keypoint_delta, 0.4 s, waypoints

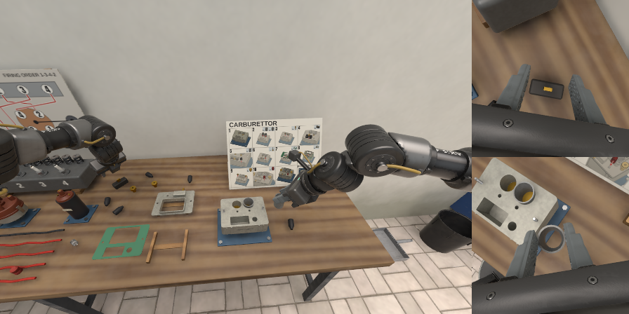R 142 455 360, -42 84 34, 64 0 77, 34. L -540 531 558, -48 81 34, 58 0 82, 50. Base. Camera 1475, 0 63 77, 100 0 0

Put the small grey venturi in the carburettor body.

R364511523508500512497499496 L500500500500500500500499500 B500500500
